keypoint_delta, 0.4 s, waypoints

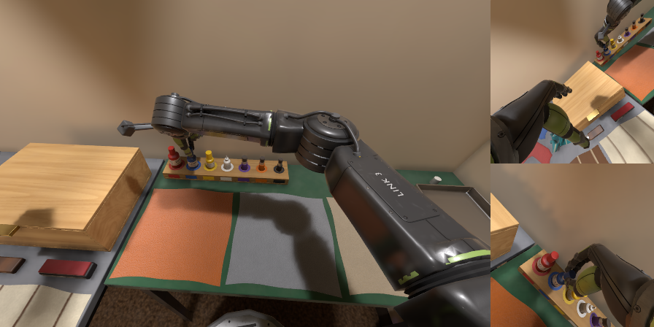R -170 394 454, 4 100 8, -19 -8 98, 9, tips 14 33 124, 24 56 125, 6 58 125, -10 43 56, -22 42 51. L -484 182 151, 0 100 -1, -21 -1 -98, 96, tips 15 12 123, 21 -106 124, 4 -106 125, -13 -107 122, -28 -104 102. Base. Head -8 45. Camera 494, 0 71 71, 100 0 0

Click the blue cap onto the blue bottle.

R501506500497500509501501493t502517494i498491497m499490496r500499500l500500500 L501500500 B500500500 E500500
